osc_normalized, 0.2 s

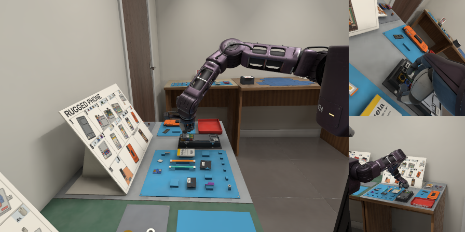R 549 -177 43, 0 0 -100, 18 -98 0, 14, tips 14 20 90, 14 58 92, 5 36 62, -8 34 55, -18 33 50. Base. Camera 432 606 411, 18 -93 -32, -98 -18 -4

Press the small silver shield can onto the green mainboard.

[0.077, 0.130, 0.004, 0.000, -0.005, 0.224, 0.64, 0.000, 0.000, 0.000, 0.000, 0.000, 0.000, 0.000, 0.000, 0.000, 0.000, 0.000, 0.000, 0.000, 0.000, 0.000, 0.000, 0.000, 0.000]
